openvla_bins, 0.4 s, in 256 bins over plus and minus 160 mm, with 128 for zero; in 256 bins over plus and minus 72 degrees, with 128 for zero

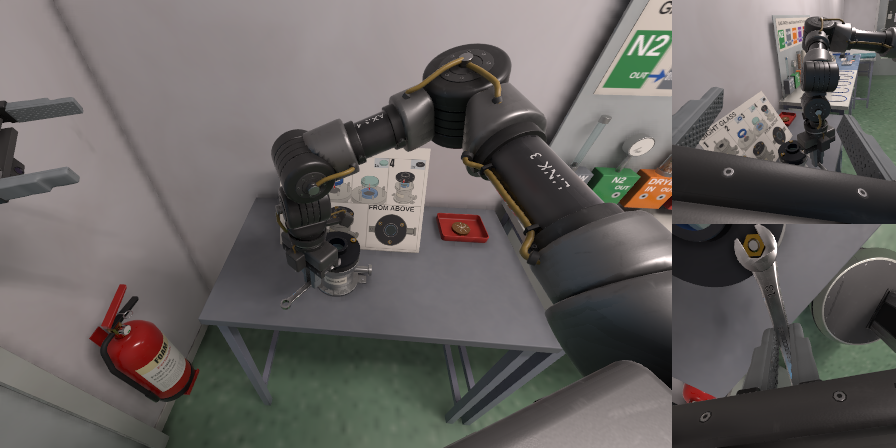R -51 118 604, 0 73 68, 73 46 -50, 12. L -340 -107 353, 94 -26 22, 33 85 -41, 110. Base. Camera 639, 0 -73 -68

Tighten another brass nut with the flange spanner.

126 126 130 128 132 132 0 128 128 128 128 128 128 255 128 128 128
